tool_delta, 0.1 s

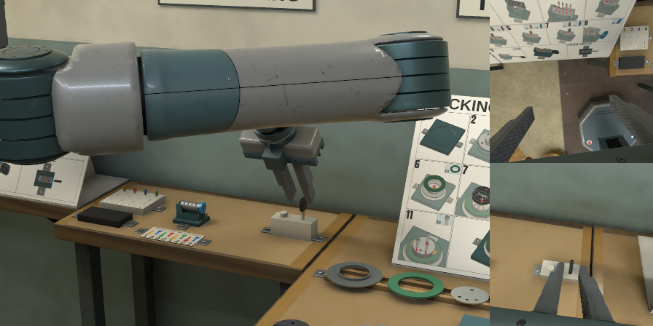R 89 498 1363, 25 82 52, 90 0 -43, 25. L -523 283 1527, 0 100 0, 94 0 -35, 128. Camera 590, -1 31 95, 100 2 0

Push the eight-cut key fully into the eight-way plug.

R499499510 L500500500500500500500
